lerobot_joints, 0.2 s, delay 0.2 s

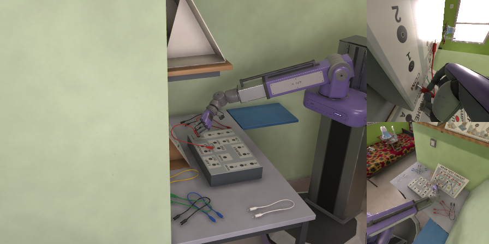R joints 43 71 114 68 -52 -157, 650 -361 891, 69 -40 -60, 50 87 0, 0, tips 18 38 105, 19 56 104, 7 33 70, -8 29 64, -17 31 57. Torso joints 714. Base. Camera 1789 1082 1928, -53 -71 -47, -80 60 0
{"j1.pos": 42.7, "j2.pos": 71.4, "j3.pos": 113.6, "j4.pos": 67.6, "j5.pos": -52.0, "j6.pos": -157.3, "grip.pos": 0, "thumb_x.pos": 17.7, "thumb_y.pos": 37.9, "thumb_z.pos": 104.5, "index_x.pos": 19.1, "index_y.pos": 56.4, "index_z.pos": 103.5, "middle_x.pos": 6.7, "middle_y.pos": 32.5, "middle_z.pos": 70.1, "ring_x.pos": -7.9, "ring_y.pos": 29.0, "ring_z.pos": 63.9, "little_x.pos": -17.3, "little_y.pos": 30.8, "little_z.pos": 56.6, "t1.pos": 713.9, "forward.pos": 0.0, "left.pos": 0.0, "turn_left.pos": 0.0}

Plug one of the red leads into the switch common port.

{"j1.pos": 43.0, "j2.pos": 71.0, "j3.pos": 104.8, "j4.pos": 67.8, "j5.pos": -52.1, "j6.pos": -157.9, "grip.pos": 0, "thumb_x.pos": 21.8, "thumb_y.pos": 55.9, "thumb_z.pos": 88.5, "index_x.pos": 23.0, "index_y.pos": 41.7, "index_z.pos": 94.0, "middle_x.pos": 6.7, "middle_y.pos": 32.5, "middle_z.pos": 69.3, "ring_x.pos": -8.7, "ring_y.pos": 28.5, "ring_z.pos": 63.3, "little_x.pos": -16.7, "little_y.pos": 30.9, "little_z.pos": 57.5, "t1.pos": 713.7, "forward.pos": 0.0, "left.pos": 0.0, "turn_left.pos": 0.0}
